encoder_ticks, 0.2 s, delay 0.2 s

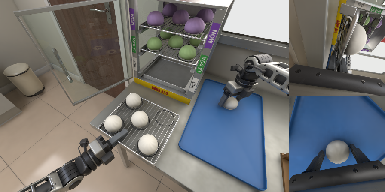R joints 65 44 -71 59 -106 81 -5, 539 -374 24, 0 0 -100, 31 -95 0, 79. L joints -15 43 -39 108 22 22 89, 351 92 30, 72 -70 1, -2 0 100, 5. Torso joints 397. Base. Head 3 47. Camera 120 4 490, 68 4 -73, 5 -100 0
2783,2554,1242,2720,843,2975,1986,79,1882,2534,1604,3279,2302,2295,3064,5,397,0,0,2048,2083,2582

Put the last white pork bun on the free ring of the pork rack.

2780,2551,1241,2715,842,2969,1984,69,1883,2533,1602,3275,2300,2307,3064,0,398,0,0,2048,2082,2582
